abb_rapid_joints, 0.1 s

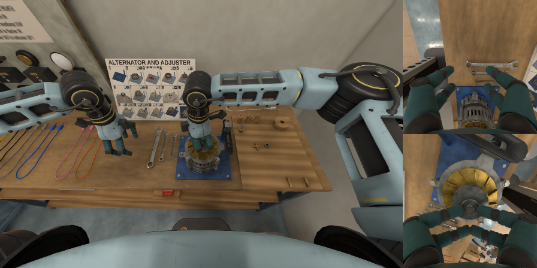R joints 96 17 -97 103 -85 83 63, 394 13 152, -1 2 -100, -93 -38 0, 18, tips 19 -17 109, 19 18 109, -19 6 108, -19 -6 108. L joints 108 73 -108 128 -86 86 54, 379 260 163, 1 0 -100, 100 0 1, 55, tips 19 35 132, 19 -36 131, -19 -35 131, -19 35 131. Torso joints 740. Base. Head 0 54. Camera 126 2 578, 58 0 -81, 0 -100 0
T_ROB_R: MoveAbsJ [96.4,17.5,-96.8,103.2,-84.8,82.7,62.8], vmax, fine, tool0;
T_ROB_R: g_MoveTo 18.3;
T_ROB_R: Set_thumb [18.6,-16.9,109.1];
T_ROB_R: Set_index [18.6,17.5,108.9];
T_ROB_R: Set_middle [-18.6,6.5,108.3];
T_ROB_R: Set_ring [-18.6,-6.1,108.3];
T_ROB_L: MoveAbsJ [108.0,72.5,-107.5,128.0,-86.3,86.3,54.3], vmax, fine, tool0;
T_ROB_L: g_MoveTo 54.8;
T_ROB_L: Set_thumb [18.7,35.5,131.5];
T_ROB_L: Set_index [18.6,-35.6,131.3];
T_ROB_L: Set_middle [-18.6,-35.2,131.1];
T_ROB_L: Set_ring [-18.6,34.6,131.1];
Set_torso [739.9];
Set_base [0.0,0.0,0.0];
Set_head [0.1,54.4];

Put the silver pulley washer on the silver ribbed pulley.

T_ROB_R: MoveAbsJ [95.9,17.4,-97.3,103.2,-85.6,82.1,62.9], vmax, fine, tool0;
T_ROB_R: g_MoveTo 3.4;
T_ROB_R: Set_thumb [18.7,-14.0,107.2];
T_ROB_R: Set_index [18.6,13.1,106.3];
T_ROB_R: Set_middle [-18.6,3.7,106.4];
T_ROB_R: Set_ring [-18.6,-4.4,106.9];
T_ROB_L: g_MoveTo 54.6;
T_ROB_L: Set_thumb [18.7,36.1,131.4];
T_ROB_L: Set_index [18.6,-35.5,131.4];
T_ROB_L: Set_middle [-18.6,-35.1,131.3];
T_ROB_L: Set_ring [-18.6,34.3,131.2];
Set_base [-0.1,0.1,0.0];
Set_head [0.0,54.4];
